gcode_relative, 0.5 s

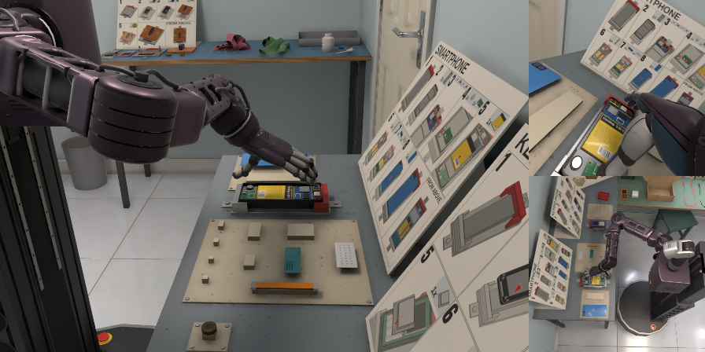R 452 -15 852, -2 21 -98, 100 6 -1, 81, tips 12 -31 90, 17 110 90, 3 109 92, -10 109 89, -25 102 74. Base. Camera 547 -835 1234, -13 90 -41, 99 12 -4

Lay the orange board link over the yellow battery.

G91 G1 X9.0 Y-65.5 Z-0.9 A0.4 B-0.7 C0.8 S80.6
M100 (thumb) 0.5 12.1 9.6
M100 (index) -0.1 -14.6 10.3
M100 (middle) -0.1 -12.7 9.9
M100 (ring) 0.2 -12.9 9.6
M100 (little) 1.3 -8.4 7.5
